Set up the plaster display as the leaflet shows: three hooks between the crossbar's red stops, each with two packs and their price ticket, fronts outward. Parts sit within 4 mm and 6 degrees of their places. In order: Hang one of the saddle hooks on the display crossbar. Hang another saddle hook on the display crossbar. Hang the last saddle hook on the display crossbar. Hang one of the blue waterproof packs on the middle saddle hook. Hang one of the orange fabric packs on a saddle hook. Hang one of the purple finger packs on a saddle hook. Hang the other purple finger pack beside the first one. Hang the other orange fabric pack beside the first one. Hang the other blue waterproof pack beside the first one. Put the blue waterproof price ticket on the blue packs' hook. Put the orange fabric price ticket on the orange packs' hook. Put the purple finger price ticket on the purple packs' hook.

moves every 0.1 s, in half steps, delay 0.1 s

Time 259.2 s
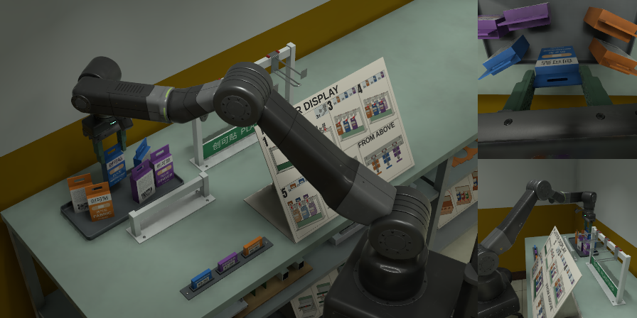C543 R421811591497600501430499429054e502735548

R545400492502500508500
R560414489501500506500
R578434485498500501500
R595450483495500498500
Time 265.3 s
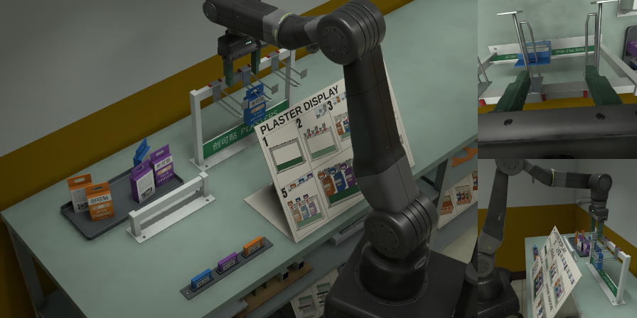C543 R498782624500600501421500438069e552702551

R400508424498512501500
R400522427498512501500
R400532431498512501500
R399536434501514502500
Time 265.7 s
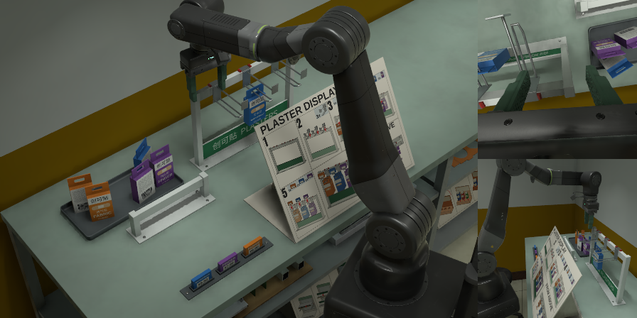C543 R477783607500600500416501446069e543704546

R400540436501514502500
R400542436498512501500
R401544437498512501500
R400546440499512503500
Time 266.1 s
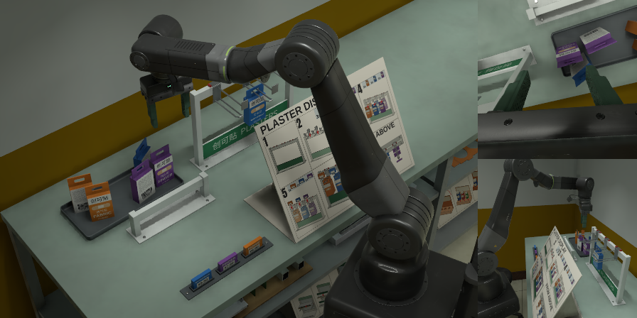C543 R455791593501600500411501454069e530710544

R400546440501512502500
R402546439501512502500
R404546440499512503500
R410542446498508501500
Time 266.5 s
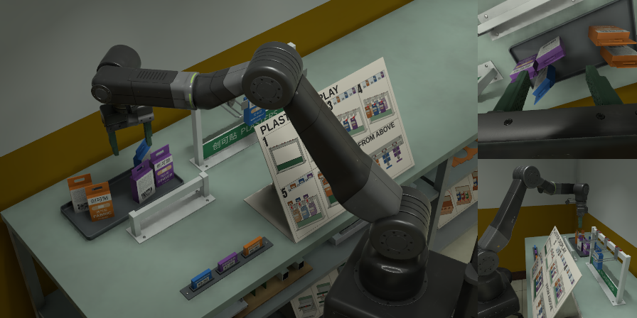C543 R433801580500600501407501463069e514721540

R425536456498504501500
R444530467
R466520479501502502500
R484512491
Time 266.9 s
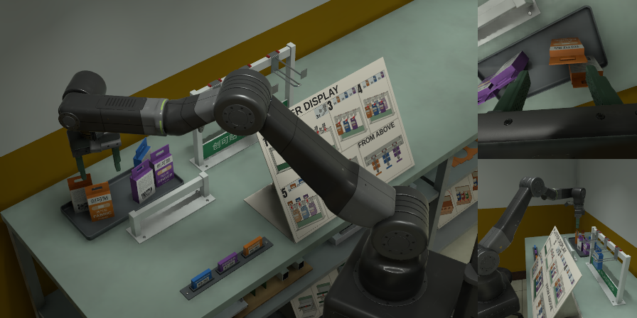C543 R416810570500600500406500466069e501733537

R496504497
R502500499
hold
hold
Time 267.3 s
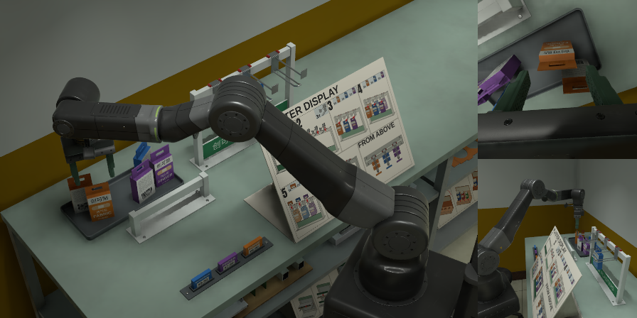C543 R414812569500600500406500467069e499735536

hold
hold
R504498503
hold
R504498503
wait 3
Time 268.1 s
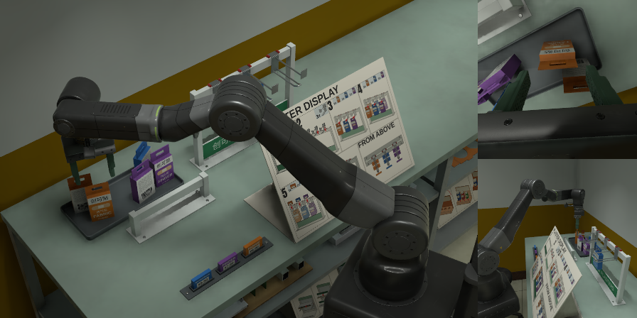C543 R414812569500600500406500467069e499735537

R501510502
R501524502
R503538501
R503542501
R503538501
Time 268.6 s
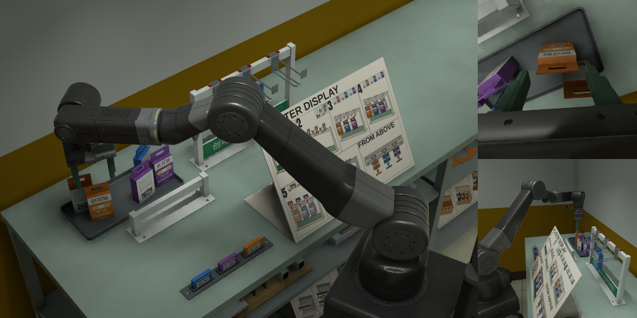C543 R414818569500600500406500467069e498737537

R503530501
R503514501
hold
hold
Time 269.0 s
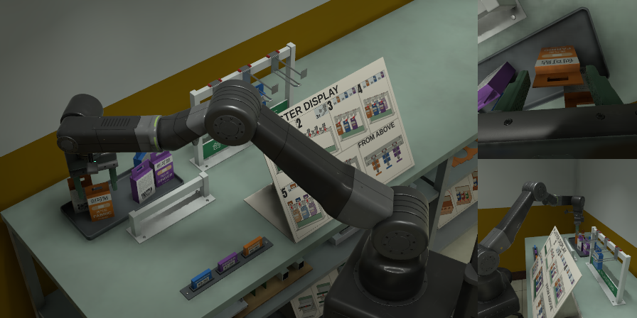C543 R414823569500600500406500467069e497738537

R502498499500502500478
hold
hold
hold
hold
